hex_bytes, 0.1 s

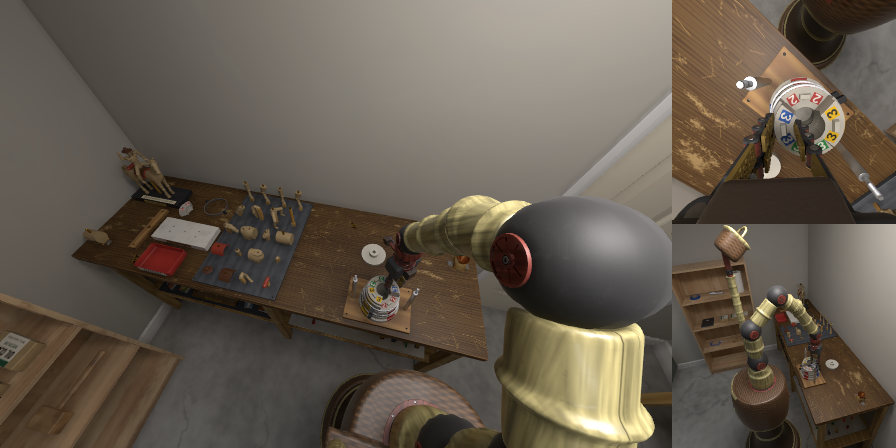R 200 792 350, 0 100 0, -87 0 -49, 29. Base. Head 16 52. Camera 1766, 0 79 61, 100 0 0

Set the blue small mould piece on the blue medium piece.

7FC8007F4800800800B12800800800800800
